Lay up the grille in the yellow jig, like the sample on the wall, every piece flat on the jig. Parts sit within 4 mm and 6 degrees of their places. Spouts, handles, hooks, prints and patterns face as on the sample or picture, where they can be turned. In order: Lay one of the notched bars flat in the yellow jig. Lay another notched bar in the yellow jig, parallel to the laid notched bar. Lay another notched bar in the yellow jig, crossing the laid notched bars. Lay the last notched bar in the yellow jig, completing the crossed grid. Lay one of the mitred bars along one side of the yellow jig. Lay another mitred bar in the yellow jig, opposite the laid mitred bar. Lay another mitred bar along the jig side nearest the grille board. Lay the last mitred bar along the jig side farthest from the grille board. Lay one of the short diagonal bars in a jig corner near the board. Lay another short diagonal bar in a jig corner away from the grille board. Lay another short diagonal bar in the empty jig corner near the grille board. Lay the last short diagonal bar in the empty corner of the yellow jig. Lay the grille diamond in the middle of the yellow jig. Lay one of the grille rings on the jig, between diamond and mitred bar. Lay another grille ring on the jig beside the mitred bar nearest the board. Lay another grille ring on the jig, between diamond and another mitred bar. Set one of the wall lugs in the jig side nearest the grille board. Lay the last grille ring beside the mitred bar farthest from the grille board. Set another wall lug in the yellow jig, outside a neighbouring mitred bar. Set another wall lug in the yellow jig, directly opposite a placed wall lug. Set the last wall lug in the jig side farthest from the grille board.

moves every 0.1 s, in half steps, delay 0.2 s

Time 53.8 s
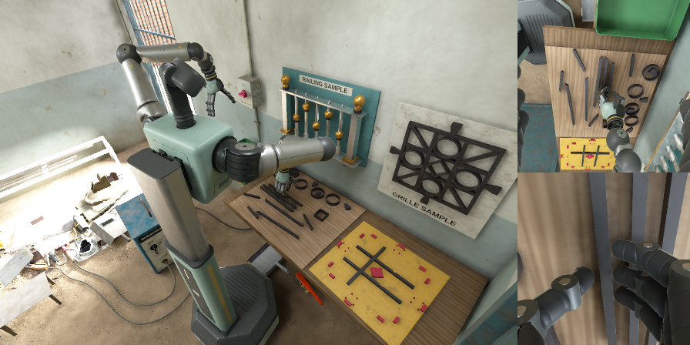C539 R512755517501600499425500434015t500483644i523516647m500515646r477515647e547650462 L438644569518598494574491567126t500576645i523426647m500426647r477426647e351567548

R499516497
R499512497
hold
R499502497r500501500
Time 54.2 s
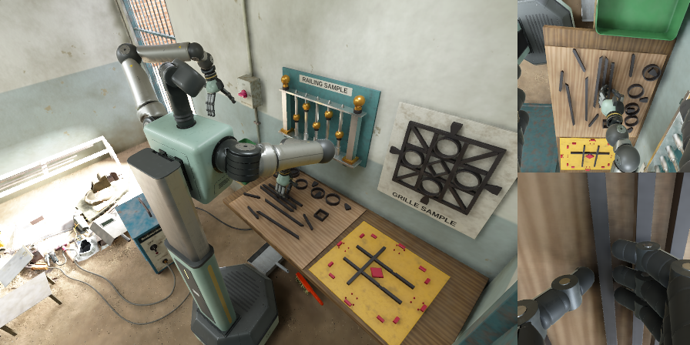C539 R512759517501600499424500434015t500483644i523516647m500515646r477515647e546653462 L438644569518598494574491567126t500576645i523426647m500426647r477426647e352567548

hold
hold
Rt500501500i500499500m500500501r500499500
R498502499t500504500i500495500m500496500r500496500
hold
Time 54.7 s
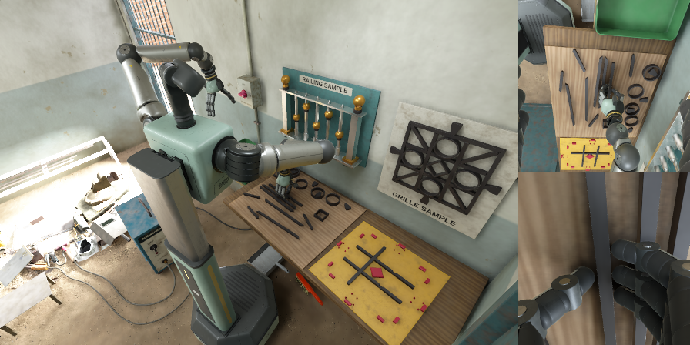C539 R512760517501600499424500434015t500483644i523515646m500515646r477515646e546653462 L438644569518598494574491567126t500576645i523426647m500426647r477426647e351567548

Ri500495500m500495500r500499500
Rt500499500i500495500m500495500r500502500
Rt500502500i500499500m500499500r500499500
Rt500507498i500497499m500498499r500496499
Rt500513495i500495498m500496498r500493498
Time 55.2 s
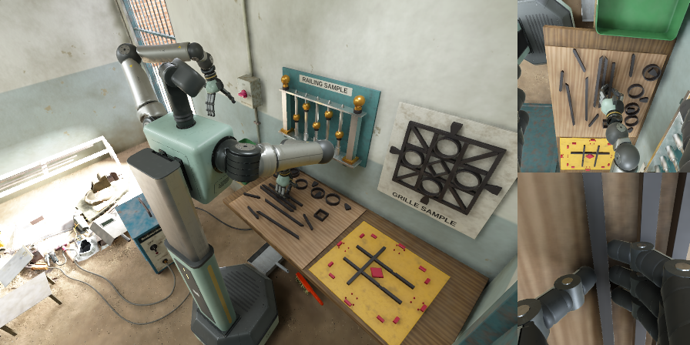C539 R512760517501600499424500434009t500484645i523511647m500511647r477513646e546653462 L438644569518598494574491567126t500576645i523426647m500426647r477426647e352567548

Rt500514494i500494497m500494497r500493498
R499500497t500514494i500493497m500493497r500493498
R499494497
R499484497
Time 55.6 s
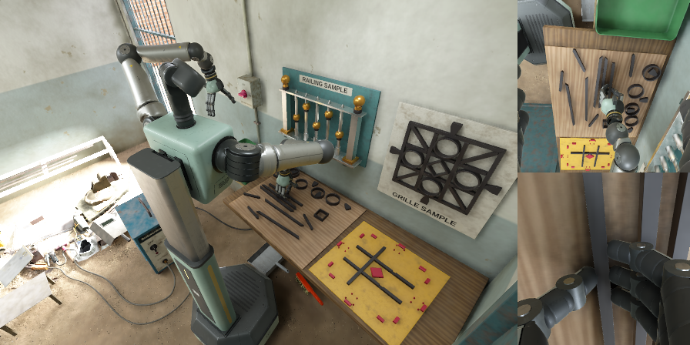C539 R512760517501600499424500434007t500486644i523511646m500511646r477511646e546653462 L438645569518598494574491567126t500576645i523426647m500426647r477426647e352567548

R501470498
R503462495
R515462476500508500500
R530462452500516500500
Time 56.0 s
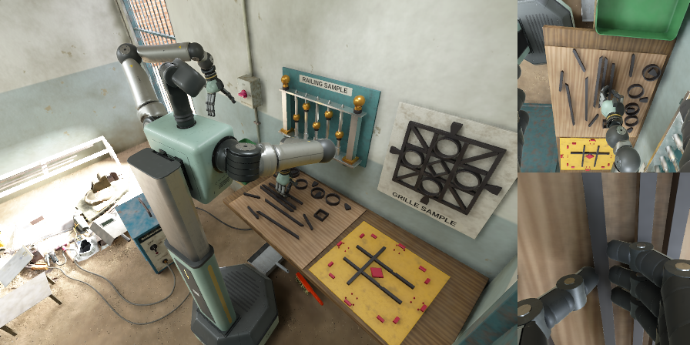C539 R512757517501600499424500434007t500487644i523511646m500511646r477512647e547652462 L438644569518598494574491567126t500576645i523426647m500426647r477426647e351567548

R549470425500524500500e541478422
R562480407500532500500e543480400
R570488395500536500500e540484383
R569492392500538500500e530484380
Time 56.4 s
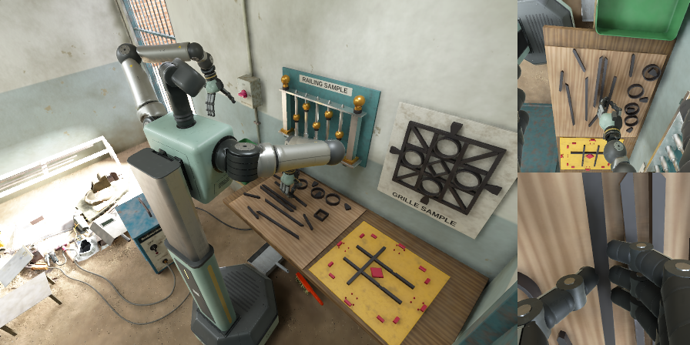C539 R520750505501600499416500446007t500487644i523511646m500511646r477511647e553647452 L438644569518598493574491567126t500576645i523426647m500426647r477426647e351567548

R570496391500538500500e519484378
R569498392500536500500e509484379
R568498394500536500500t500512495r500492497e500482382
R572498392500538500500e492476384
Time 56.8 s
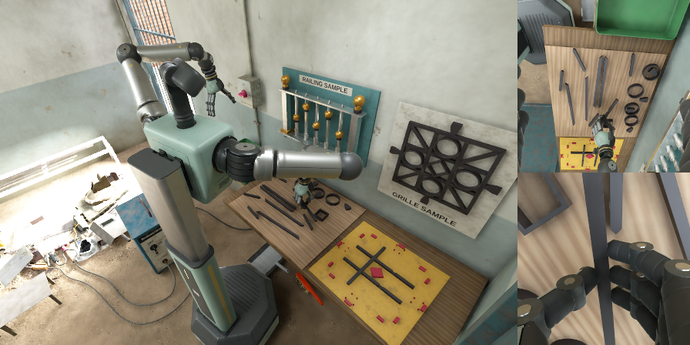C539 R535749482501600499404500471007t500487644i523511646m500511646r477511647e560644425 L438644569518598494574491567126t500576645i523426647m500426647r477426647e351567548

R571498393500538500500
R571498393500538500500
R571496393500538500500
R571496393500538500500
